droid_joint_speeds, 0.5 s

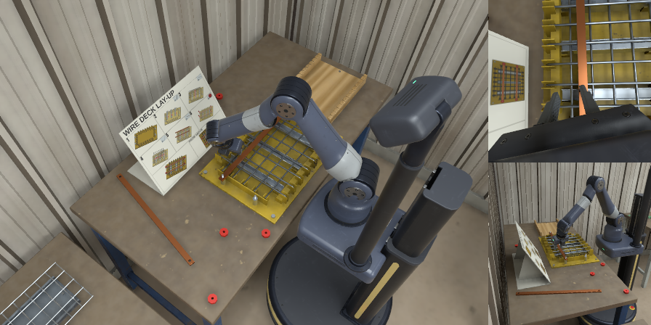R joints -17 47 84 -29 58 109, 528 46 931, 3 -42 -91, -97 -25 8, 40. Torso joints 551. Base. Camera -95 801 2220, 35 -46 -81, -80 -61 0

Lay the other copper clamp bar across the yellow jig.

[-0.33, 0.19, -0.47, 0.34, 0.10, -0.79, 0.64, 0.000, 0.000, 0.000, 0.000]
